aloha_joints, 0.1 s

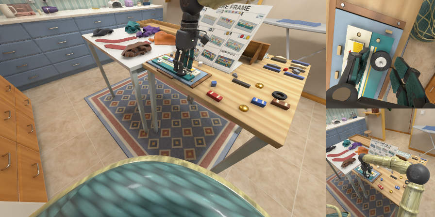R joints 137 12 65 99 -44 -76 4, 608 133 882, 0 0 -100, -91 42 0, 55. Torso joints 286. Base. Camera 110 30 1135, 62 25 -74, 38 -92 0
[2.389, 0.217, 1.139, 1.721, -0.775, -1.323, 0.076, 0.49, 0.286, 0.000, 0.000, 0.000]

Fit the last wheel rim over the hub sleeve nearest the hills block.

[2.405, 0.277, 1.133, 1.744, -0.781, -1.348, 0.042, 0.53, 0.287, 0.000, 0.000, 0.000]
